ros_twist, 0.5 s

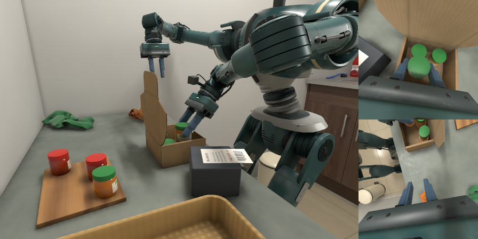R 395 -231 238, 0 26 -97, 100 -1 -1, 28. L 406 33 90, 66 0 -75, -1 -100 0, 49. Base. Camera 663 604 313, -38 -88 -29, -92 40 -1

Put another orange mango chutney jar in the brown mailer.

right_twist: {linear: {x: 0.000, y: 0.000, z: 0.000}, angular: {x: 0.00, y: 0.00, z: 0.00}}
right_gripper: {position: 0.028}
left_twist: {linear: {x: 0.006, y: -0.002, z: -0.089}, angular: {x: 0.00, y: 0.00, z: 0.00}}
left_gripper: {position: 0.059}
cmd_vel: {linear: {x: 0.000, y: 0.000}, angular: {z: 0.000}}
